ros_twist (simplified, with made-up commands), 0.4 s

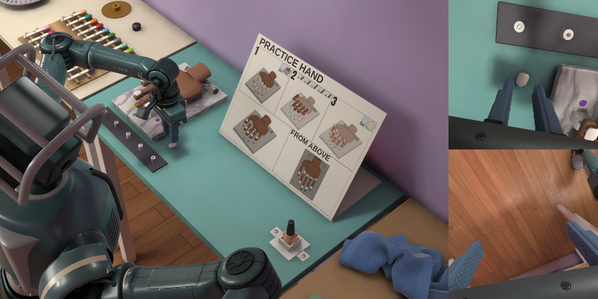R 57 -589 950, 0 0 -100, 0 100 0, 110. L 382 301 829, -1 0 -100, -18 98 1, 26. Base. Camera 32 -912 2045, 27 65 -72, 91 -41 -3

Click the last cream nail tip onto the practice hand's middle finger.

right_twist: {linear: {x: 0.000, y: 0.000, z: 0.000}, angular: {x: 0.00, y: 0.00, z: 0.00}}
right_gripper: {position: 0.110}
left_twist: {linear: {x: 0.002, y: -0.001, z: -0.056}, angular: {x: 0.00, y: 0.00, z: -0.39}}
left_gripper: {position: 0.026}
cmd_vel: {linear: {x: 0.000, y: 0.000}, angular: {z: 0.000}}
